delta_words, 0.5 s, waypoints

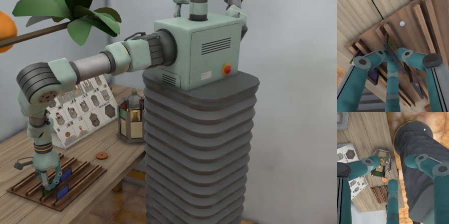R 71 346 1681, 0 100 0, 40 0 -92, 44, tips 0 -30 147, 26 15 147, -26 15 146. L -415 802 1069, 0 100 0, -90 0 43, 4, tips 0 14 147, 6 -4 147, -6 -4 147. Base. Camera 854, 1 43 90, 100 -1 0

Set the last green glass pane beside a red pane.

R right 0 open 1t500500499i500500500m500500500 L up 28 away 1 open 15t500478488i474515478m525515479 B500500500
